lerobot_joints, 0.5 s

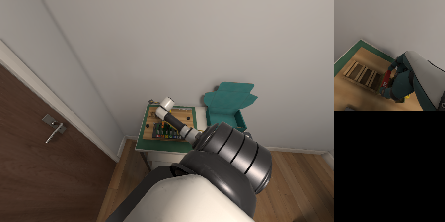R joints 3 28 90 1 -63 61, 463 -463 83, 15 10 -98, 62 -78 2, 29, tips 15 15 125, 15 75 126, 6 43 74, -10 40 66, -21 39 60. Torso joints 456. Base. Head -47 49. Camera 43 -62 753, 44 -48 -76, -74 -68 0
{"j1.pos": 3.1, "j2.pos": 27.8, "j3.pos": 89.9, "j4.pos": 1.4, "j5.pos": -63.1, "j6.pos": 60.6, "grip.pos": 31, "thumb_x.pos": 14.6, "thumb_y.pos": 14.7, "thumb_z.pos": 124.7, "index_x.pos": 14.6, "index_y.pos": 74.9, "index_z.pos": 125.9, "middle_x.pos": 6.2, "middle_y.pos": 43.4, "middle_z.pos": 73.9, "ring_x.pos": -9.6, "ring_y.pos": 40.0, "ring_z.pos": 65.8, "little_x.pos": -21.3, "little_y.pos": 38.7, "little_z.pos": 59.6, "t1.pos": 456.3, "forward.pos": 0.0, "left.pos": 0.0, "turn_left.pos": 0.0, "pan.pos": -47.4, "tilt.pos": 49.4}

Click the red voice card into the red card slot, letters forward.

{"j1.pos": 2.9, "j2.pos": 31.7, "j3.pos": 98.1, "j4.pos": 5.0, "j5.pos": -71.2, "j6.pos": 61.4, "grip.pos": 13, "thumb_x.pos": 16.1, "thumb_y.pos": 31.4, "thumb_z.pos": 121.3, "index_x.pos": 17.1, "index_y.pos": 58.7, "index_z.pos": 122.2, "middle_x.pos": 6.2, "middle_y.pos": 43.4, "middle_z.pos": 69.1, "ring_x.pos": -9.6, "ring_y.pos": 40.0, "ring_z.pos": 61.0, "little_x.pos": -20.2, "little_y.pos": 39.2, "little_z.pos": 54.9, "t1.pos": 456.3, "forward.pos": 0.0, "left.pos": 0.0, "turn_left.pos": 0.0, "pan.pos": -47.4, "tilt.pos": 49.4}
